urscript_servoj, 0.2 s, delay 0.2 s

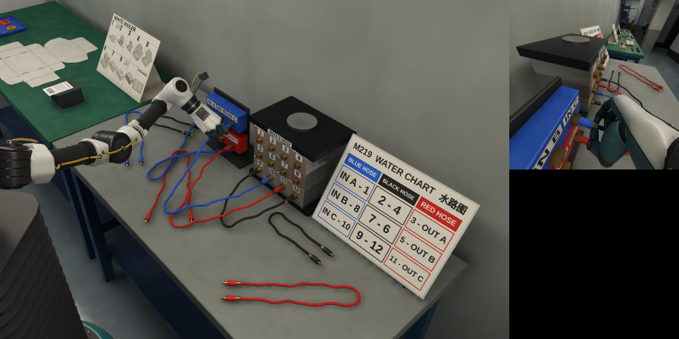R joints 60 25 37 -33 -89 123, 552 -629 1010, 35 -36 -87, -72 -70 0, 0, tips 17 38 106, 18 57 108, 7 45 63, -10 43 56, -22 42 51. Torso joints 363. Base. Camera -859 -851 2010, 77 6 -64, 8 -100 1
servoj([1.0407, 0.4431, 0.6382, -0.5708, -1.5526, 2.1483])
rq_move(255)
set_thumb([0.017, 0.038, 0.106])
set_index([0.018, 0.057, 0.108])
set_middle([0.007, 0.045, 0.063])
set_ring([-0.010, 0.043, 0.056])
set_little([-0.022, 0.042, 0.051])
set_torso([0.363])
set_base([0.000, 0.000, 0.0000])

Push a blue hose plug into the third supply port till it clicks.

servoj([1.0496, 0.4415, 0.6294, -0.5731, -1.5436, 2.1442])
set_thumb([0.019, 0.049, 0.100])
set_index([0.020, 0.045, 0.100])
set_middle([0.007, 0.044, 0.066])
set_ring([-0.010, 0.042, 0.058])
set_little([-0.022, 0.041, 0.052])
set_base([0.000, 0.000, 0.0002])
